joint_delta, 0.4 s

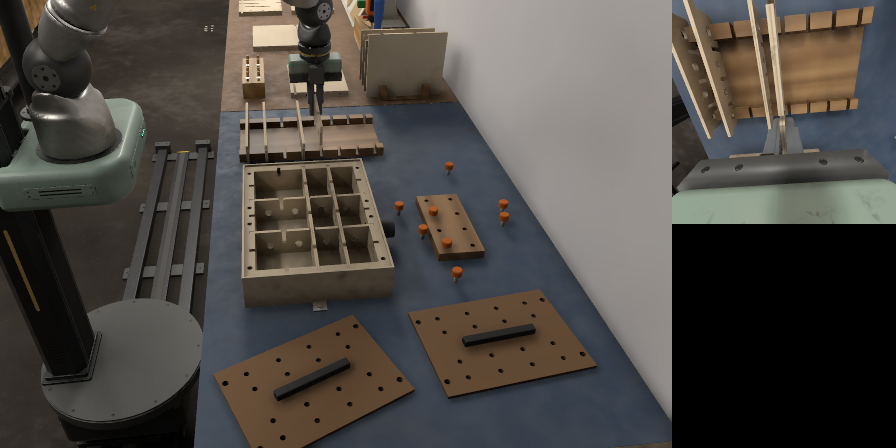R joints 10 33 26 107 -21 44 -61, 527 90 876, 0 0 -100, 100 -2 0, 5. Torso joints 482. Base. Camera 397 -1096 1458, 12 79 -60, 99 -14 1

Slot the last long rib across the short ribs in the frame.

R614460501568511470394495 B500500500
